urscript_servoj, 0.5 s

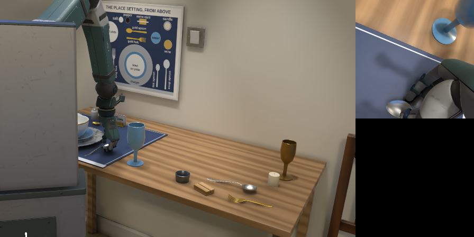R joints 33 48 113 17 124, 470 -239 27, 56 22 -80, -73 -32 -60, 14, tips 15 32 124, 21 62 126, 4 60 125. Torso joints 668. Base. Camera -966 -99 583, 92 -27 -29, -27 -96 6
servoj([0.5818, 0.8444, 1.9702, 0.3042, 2.1632])
rq_move(217)
set_thumb([0.015, 0.032, 0.124])
set_index([0.021, 0.062, 0.126])
set_middle([0.004, 0.060, 0.125])
set_torso([0.668])
set_base([0.000, 0.000, 0.0000])

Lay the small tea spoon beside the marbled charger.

servoj([0.5433, 0.7439, 2.1035, 0.2777, 1.9667])
rq_move(211)
set_thumb([0.015, 0.031, 0.124])
set_index([0.021, 0.063, 0.125])
set_middle([0.004, 0.061, 0.125])
set_base([0.000, 0.000, -0.0002])
